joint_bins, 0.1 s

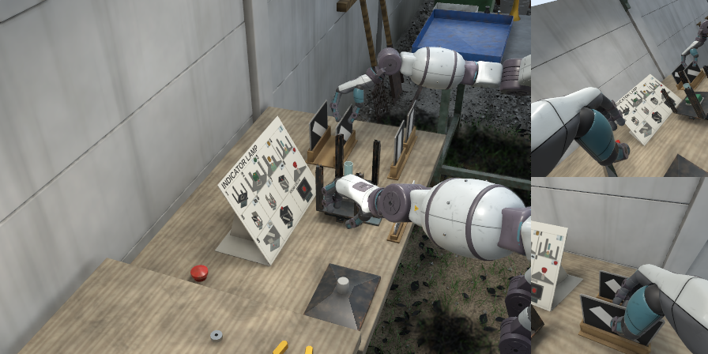R joints 41 46 -24 92 60 -55 23, 764 -333 914, 4 41 -91, 100 0 4, 24, tips 21 36 153, 34 80 155, 9 80 155. L joints 68 103 -73 130 60 -9 26, 529 409 1091, 38 -18 -91, -82 38 -42, 37, tips 22 -29 153, 34 -87 155, 9 -87 155. Torso joints 532. Base. Camera 170 1526 2029, 37 -73 -57, -91 -41 -6

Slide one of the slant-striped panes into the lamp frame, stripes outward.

128 128 128 128 128 128 128 45 128 129 128 128 126 128 128 126 128 128 128 128 128 128 128 128 80 128 128 128 128 128 128 128 128 128 128 128 128 128
